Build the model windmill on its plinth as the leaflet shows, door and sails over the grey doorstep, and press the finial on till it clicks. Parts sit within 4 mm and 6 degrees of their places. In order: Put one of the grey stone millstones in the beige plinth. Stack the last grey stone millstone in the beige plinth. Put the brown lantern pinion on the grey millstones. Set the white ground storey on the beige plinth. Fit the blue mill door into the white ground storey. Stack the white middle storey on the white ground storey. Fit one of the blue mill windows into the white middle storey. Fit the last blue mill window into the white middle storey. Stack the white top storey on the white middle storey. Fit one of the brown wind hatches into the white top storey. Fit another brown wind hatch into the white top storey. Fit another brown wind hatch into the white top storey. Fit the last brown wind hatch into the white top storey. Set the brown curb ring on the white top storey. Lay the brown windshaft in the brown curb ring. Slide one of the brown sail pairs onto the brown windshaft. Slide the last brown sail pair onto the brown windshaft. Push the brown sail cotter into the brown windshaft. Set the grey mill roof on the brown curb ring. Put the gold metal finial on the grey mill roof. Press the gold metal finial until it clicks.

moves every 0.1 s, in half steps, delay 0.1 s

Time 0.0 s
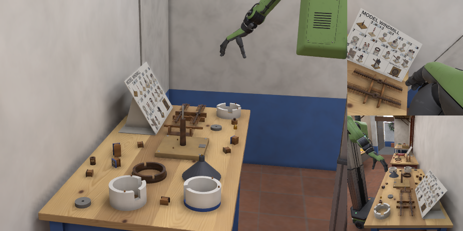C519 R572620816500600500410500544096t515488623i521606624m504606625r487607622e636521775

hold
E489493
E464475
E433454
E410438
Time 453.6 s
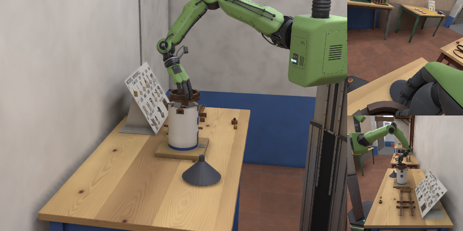C519 R513641711524597511528504404004t516536624i524555625m506555625r490543556e539543742

R500522498t502517493m500493497e500522500
R500512498
hold
hold
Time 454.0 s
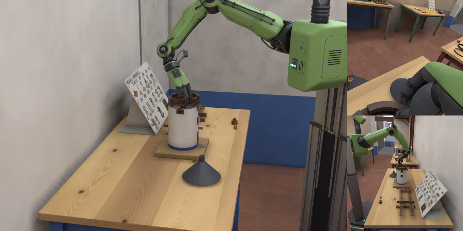C519 R513645711524597511528504404004t516536624i524555625m507555625r490543556e539547742

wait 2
R500500500
R500492500e500492500
R500484500e500484500
R500482500e500482500
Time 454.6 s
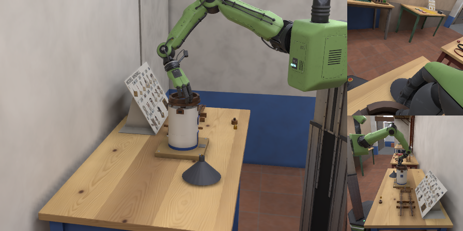C519 R513644711524597511528504404004t516536624i524555625m507555625r490543556e539546742

hold
hold
hold
hold
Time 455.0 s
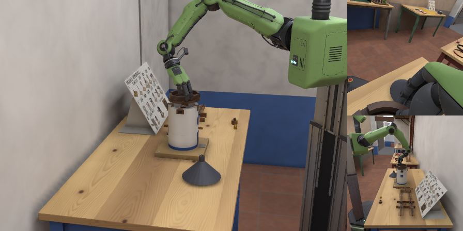C519 R513642711524597511528504404004t516536624i524555625m507555625r490543556e539544742

hold
R502506498502496502500
R502514498503490504500
R502520500503488504500
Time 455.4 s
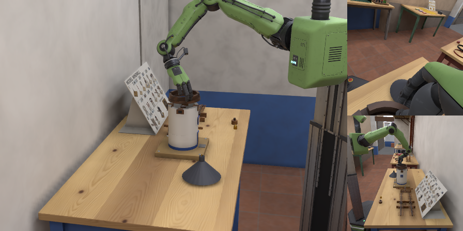C519 R513643711523597511529504404004t516536624i524555625m507555625r490543556e539544742

R500518500502490502500
R500510500502494502500
hold
hold
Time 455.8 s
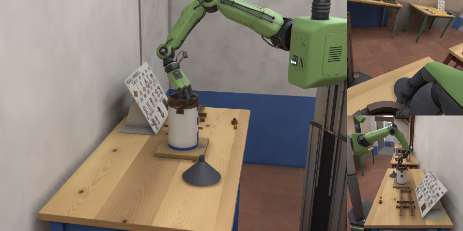C519 R513646711521597514535506407004t516536624i524555625m507555625r490543556e537546739

hold
R500498498
Rt501517494i498493498
R502498498
hold
R500500498
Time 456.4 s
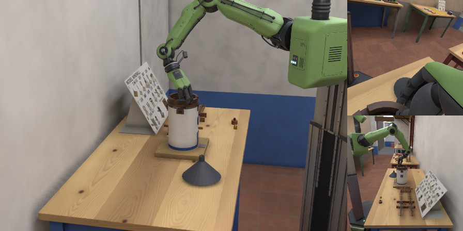C519 R513646711521597514536506407004t516536624i524555626m507555625r490543556e537545739

hold
hold
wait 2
R500498500502500500500
hold
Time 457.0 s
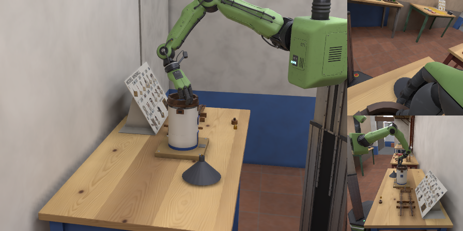C519 R513646711521597514536506407004t516535624i524555626m507555625r490543556e537545739

R500500498502500498500
R502500498504502497500
hold
hold
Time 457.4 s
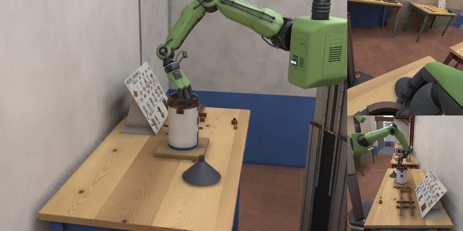C519 R513646711522596516535507407004t516535624i524555626m507555625r490543556e536545738

R500500500
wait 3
R500504500
R500510500e500510500
R500512498e500512500
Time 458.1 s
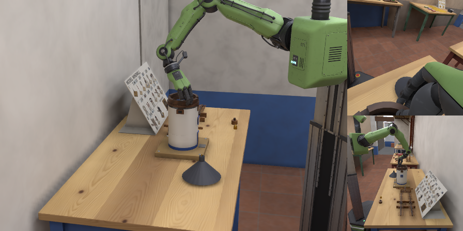C519 R513647711522596516535508407004t516535624i524555626m507555625r490543556e536546738

hold
R500498498
hold
hold
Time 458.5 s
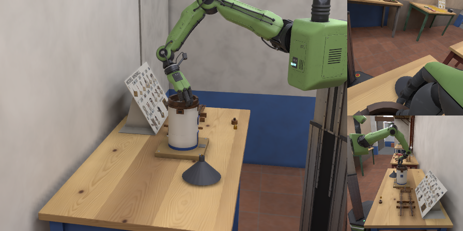C519 R513648711522596516535507407004t516535624i524555626m507555625r490543556e536547738

hold
R500502500
R500504500500500502500
hold
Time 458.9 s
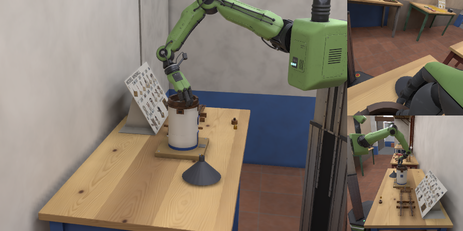C519 R513648711522596516535508407004t516535624i524555626m507555625r490543556e536547738

R500502500
hold
hold
hold
hold
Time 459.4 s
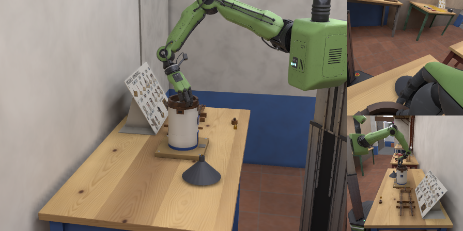C519 R513649711521596516535508407004t516535624i524555626m507555625r490543556e536547738

R500502500
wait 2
Rt501509497i500497499m499497499
Rt500501500i500500501m500500501
Rt500499500i500502500m500502500
Rt500497500i500503500m500503500
Rt500497500i500504499m500505500
R500502500t500492500i500509500m500511501r500499502
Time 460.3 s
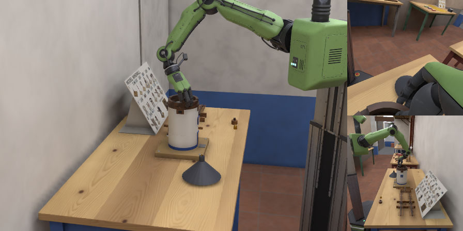C519 R513649711521596516535508407009t515533624i524558626m507556625r490543556e536547738

Rt500494500i500509500m500512501r500498506
Rm500507500r500497507
Rr500498506
Rr500500504
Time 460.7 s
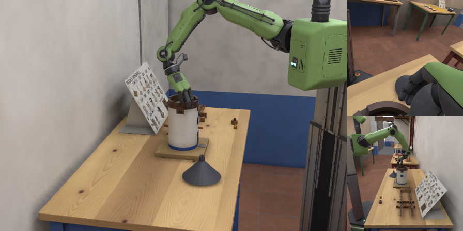C519 R513649711521596516535508407026t515527624i524567626m507568625r490540562e536548738

R500500500r500500503
hold
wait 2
R500498500
R500492500
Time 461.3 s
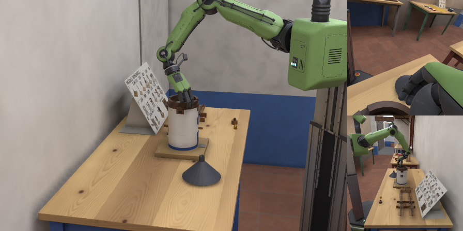C519 R513649711521596516535508407026t515526624i524567626m507567625r490540566e536548738

R498484498498500498500
R498474498497500496500
R498470498497500496500
R498470498497500496500
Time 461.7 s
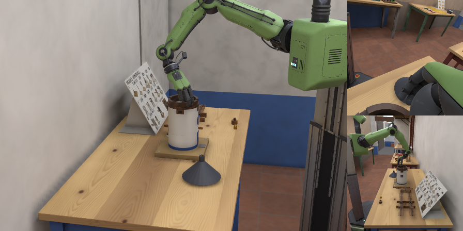C519 R513646711523596515535506406026t515526624i524567626m507567625r490540566e537547738

R500478498
hold
hold
hold
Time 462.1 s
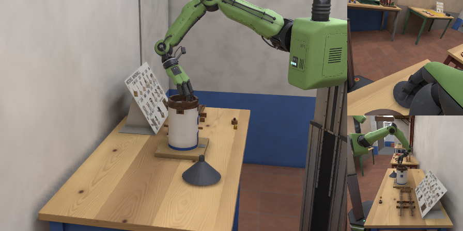C519 R513641711524596514535505406026t515526624i524567626m507567625r490540566e538544739

R500502500e500506500
R500510500e500512500
R500514500e500516500
Re502510500
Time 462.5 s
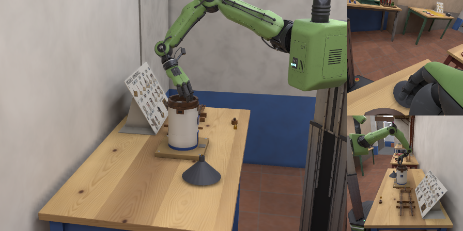C519 R513643711524596514535505406026t515526624i524567626m507567625r490540566e538545739

hold
hold
hold
hold
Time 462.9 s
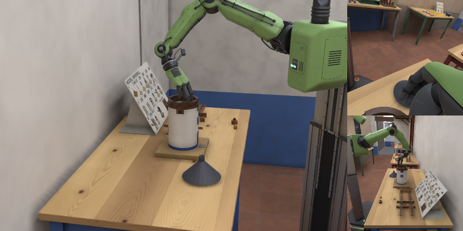C519 R513643711524596514535504406026t515526624i524567626m507567625r490540566e538547739

R492494503497504505500t500501500i500499500m500499500
R481488509492510511500t500504499i499497499m500498499
R470480517488516516500t499500500i500499500m499500500
R461478526487524518500t499500500m500499500
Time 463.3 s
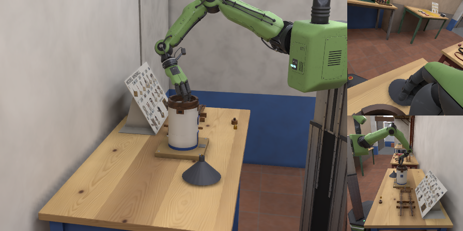C519 R510642712520598509530502405023t515528624i523565625m507566625r490540566e539546742

R452478533489530518500
R449482540490532514500
R452490544493534509500
R455496547497538505500
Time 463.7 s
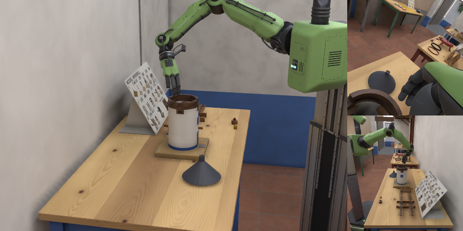C519 R499638719509600497508496400024t515527624i524566626m507566625r490540566e546549754

R459500549500538502500
R465506550504538497500
R473514547505536493500
R477520546506536489500
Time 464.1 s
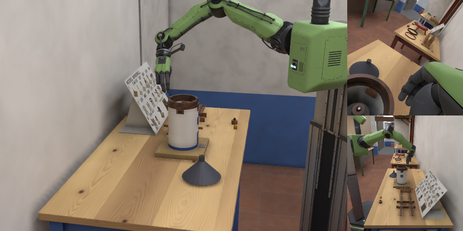C519 R491638729508600495480497402024t515527624i524566626m507566625r490540566e548553760

R482524543506536487500
R486526539508534485500
R491532534509532482500
R494536529509530482500
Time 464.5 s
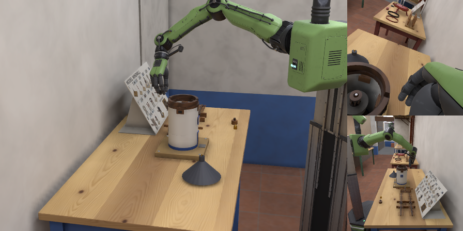C519 R488643738518598497455505411024t515527624i524566626m507566625r490540566e548556761

R500542524511530480500
R503546520511530480500
R509550517511530480500
R512554514511530478500
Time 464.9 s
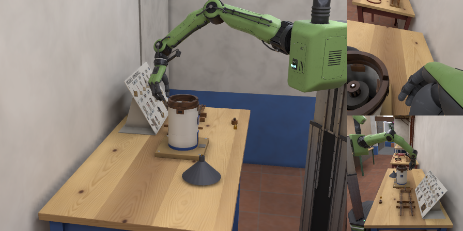C519 R488652744532595499438520424024t515527624i524566626m507566625r490540566e544560758

R516556514511530480500
R518554513511530482500
R512542512506532489500
R504530516503536495500
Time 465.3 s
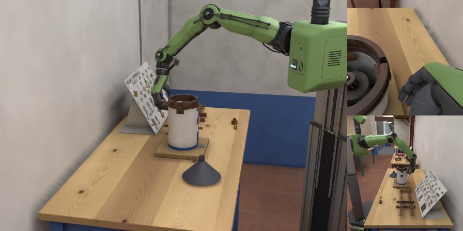C519 R492664747545589497427535442024t515527624i524566626m507566625r490540566e541565756

R511532533500538502500
R524538549499538504500
R538546565497538505500
R546550576497536505500
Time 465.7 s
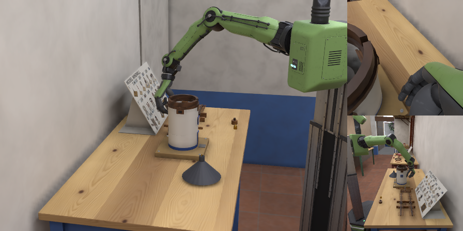C519 R496671754541590484413534464024t515527624i524566626m507566625r490540566e545569762

R548548578497534507500
R546542574496532511500
R536532567494530515500
R525524561492530517500
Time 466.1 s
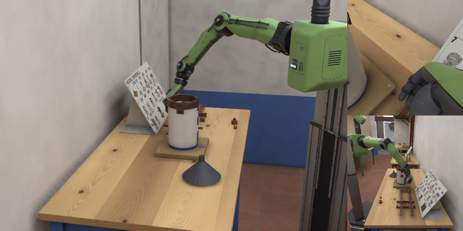C519 R505681770530591472405527487024t515527624i524566626m507566625r490540566e558576775

R520520552493528519500
R518520540494524517500
R516518528496518513500
R511514517497514509500
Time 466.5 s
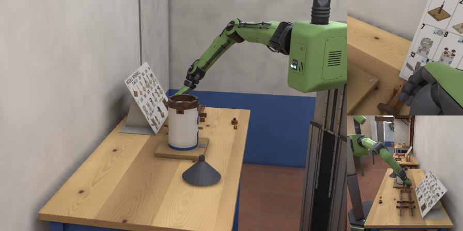C519 R508686780512592463401515504024t515527624i524566626m507566625r490540566e572585784

R505508507
hold
R500498498500500500500
hold
R502500498
R499502490
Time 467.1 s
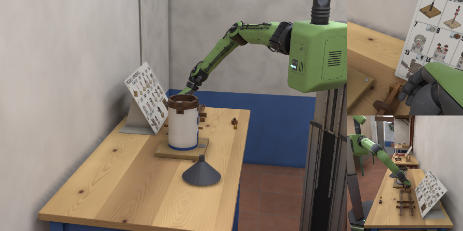C519 R509687782508592461401513509024t515527624i524566626m507566625r490540566e577588785

R497506480502502502500
R493510469505504503500
R494514460507506503500
R496516462511508504500
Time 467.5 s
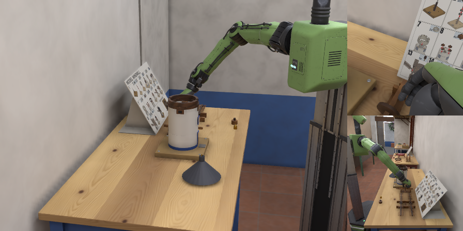C519 R508689778507592462401511510024t515527624i524566626m507566625r490540566e577588785

R500516472513508506500
R502514484513510506500
R503512493511510506500
R504508497509506507500
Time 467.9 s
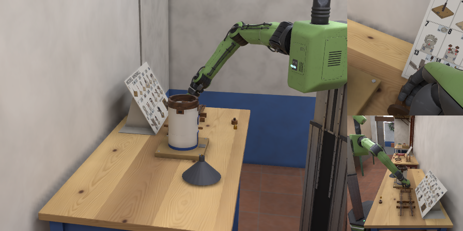C519 R508692772501595470402506517024t515527624i524566626m507566625r490540566e578589786

R502504500505504505500
R502502500502502502500
hold
hold
